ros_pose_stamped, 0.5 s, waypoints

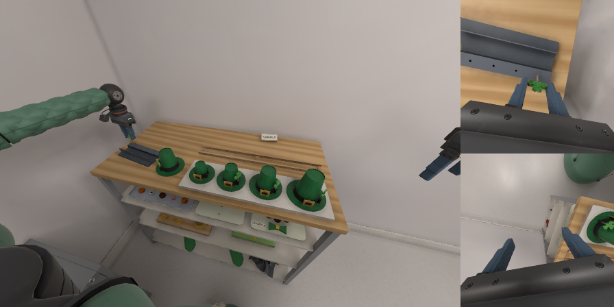R 551 -452 217, 0 0 -100, -42 91 0, 89. L 660 690 77, -7 -1 -100, 18 98 -2, 35. Base. Head 14 39. Camera 141 22 515, 75 19 -64, 25 -97 0
right_pose: {position: {x: 0.5512, y: -0.4524, z: 0.2169}, orientation: {x: 0.216, y: -0.976, z: 0.000, w: 0.001}}
right_gripper: {position: 0.0892}
left_pose: {position: {x: 0.6605, y: 0.6895, z: 0.0772}, orientation: {x: -0.090, y: -0.995, z: 0.007, w: 0.032}}
left_gripper: {position: 0.0348}
base: {forward: 0.0000, left: 0.0000, turn_left: 0.000}
head: {pan: 0.249, tilt: 0.687}

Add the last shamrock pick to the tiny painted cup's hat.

right_pose: {position: {x: 0.5510, y: -0.4524, z: 0.2169}, orientation: {x: 0.216, y: -0.976, z: 0.001, w: 0.001}}
left_pose: {position: {x: 0.6435, y: 0.6307, z: 0.1476}, orientation: {x: -0.015, y: -0.999, z: 0.009, w: 0.027}}
left_gripper: {position: 0.0315}
head: {pan: 0.251, tilt: 0.688}
